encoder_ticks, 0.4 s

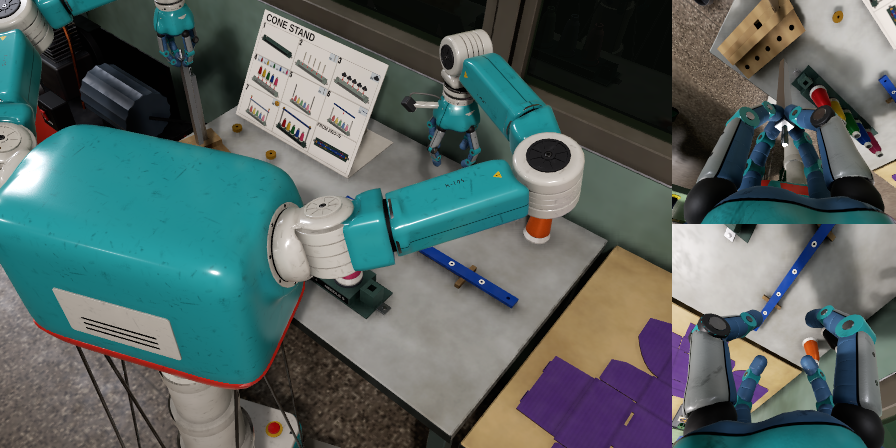R joints 81 86 -67 107 -75 94 -109, 418 -391 322, -1 0 -100, 85 -53 0, 57, tips 0 -36 123, 36 0 123, 0 35 123, -36 0 123. L joints 93 53 -66 85 -79 102 25, 505 215 362, 1 0 -100, 88 -47 1, 7, tips 0 9 123, 9 0 123, 0 -11 123, -12 0 123. Torso joints 503. Base. Camera -545 -482 1116, 65 22 -72, 31 -95 -1
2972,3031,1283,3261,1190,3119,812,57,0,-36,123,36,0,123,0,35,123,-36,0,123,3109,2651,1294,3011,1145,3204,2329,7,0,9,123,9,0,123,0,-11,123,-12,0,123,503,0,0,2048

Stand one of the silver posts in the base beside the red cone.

2973,3031,1284,3260,1191,3120,811,57,0,-36,123,37,0,123,0,36,123,-36,0,123,3121,2578,1279,3114,1160,3161,2551,0,0,-20,99,-28,0,86,0,29,85,27,0,86,502,0,0,2048
